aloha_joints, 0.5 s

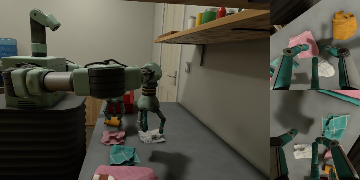R joints 98 35 -94 97 -118 108 52, 516 -168 127, 0 1 -100, -91 41 0, 38, tips 0 -61 146, 9 5 146, -9 5 147. L joints 82 22 -78 123 -137 127 146, 373 52 99, 0 0 -100, -2 100 0, 40, tips 0 28 147, 24 -14 147, -24 -14 147. Torso joints 301. Base. Camera 386 -898 443, 10 98 -20, 100 -9 4
[1.431, 0.383, -1.366, 2.151, -2.386, 2.213, 2.555, 0.28, 0.000, 0.028, 0.147, 0.024, -0.014, 0.147, -0.024, -0.014, 0.147, 1.706, 0.607, -1.647, 1.697, -2.063, 1.884, 0.902, 0.27, 0.000, -0.061, 0.146, 0.009, 0.005, 0.146, -0.009, 0.005, 0.147, 0.301, 0.000, 0.000, 0.000]

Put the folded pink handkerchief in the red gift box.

[1.410, 0.306, -1.396, 2.094, -2.417, 2.193, 2.567, 0.28, 0.000, 0.028, 0.146, 0.025, -0.014, 0.147, -0.024, -0.014, 0.147, 1.744, 0.733, -1.691, 1.801, -2.039, 1.867, 0.639, 0.27, 0.000, -0.061, 0.147, 0.008, 0.005, 0.147, -0.009, 0.005, 0.147, 0.301, 0.000, 0.000, 0.000]
